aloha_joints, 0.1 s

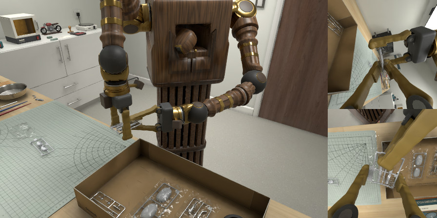R joints 136 8 -4 105 -4 -29 60, 464 -300 149, 1 0 -100, 90 43 1, 63. L joints 49 0 104 72 -36 -16 -8, 444 -262 153, 11 -99 0, 0 0 100, 5. Torso joints 489. Camera 1052 -271 538, -86 15 -49, 17 99 0
[0.852, 0.001, 1.817, 1.253, -0.634, -0.287, -0.139, 0.05, 2.373, 0.132, -0.076, 1.828, -0.076, -0.510, 1.046, 0.63, 0.489]

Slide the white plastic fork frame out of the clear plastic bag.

[0.840, -0.005, 1.838, 1.246, -0.663, -0.292, -0.204, 0.03, 2.377, 0.126, -0.073, 1.844, -0.073, -0.506, 1.051, 0.59, 0.489]
